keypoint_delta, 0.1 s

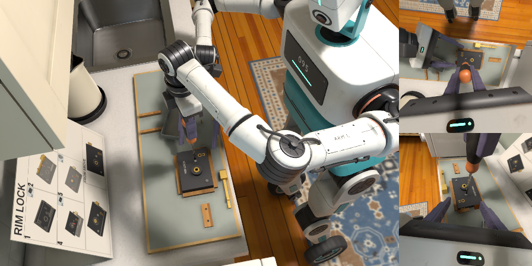R -94 950 625, -14 71 -69, -98 0 19, 90. L -104 812 578, -1 100 -1, 40 0 -92, 29. Base. Camera 1932, -8 82 57, 100 9 0

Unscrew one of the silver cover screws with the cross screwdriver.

R500500500 L499506501488500524517501474 B500500500
